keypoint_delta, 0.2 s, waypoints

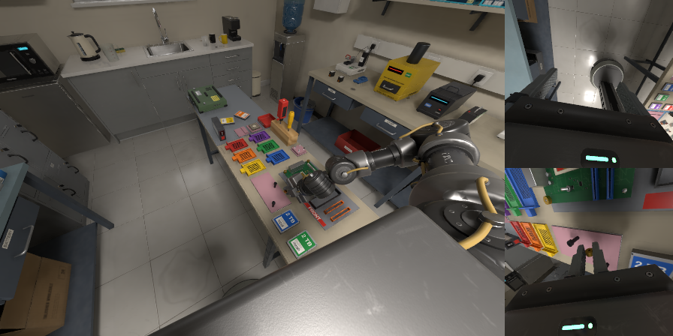R 157 638 405, -31 85 42, 50 53 -69, 14. L -549 266 155, 0 100 0, 92 0 39, 110. Base. Camera 704, 0 77 64, 100 0 0

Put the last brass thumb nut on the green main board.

R500505494488490504493488523 L500500500 B500500500
